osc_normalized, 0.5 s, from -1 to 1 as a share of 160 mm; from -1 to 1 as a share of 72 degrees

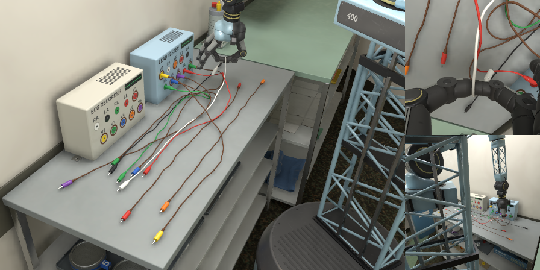R 245 -534 112, -1 -13 -99, 89 -45 5, 0, tips 0 -10 157, 30 95 177, 0 6 159, -30 95 176. Base. Camera 1052 678 790, -42 -70 -57, -87 49 4

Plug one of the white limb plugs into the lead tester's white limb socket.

[-0.033, -0.040, -0.019, 0.003, -0.002, -0.130, 1.00, 0.000, 0.000, 0.000, 0.000, 0.000, 0.000, 0.000, 0.000, 0.000, 0.000, 0.000, 0.000, 0.000, 0.000, 0.000]
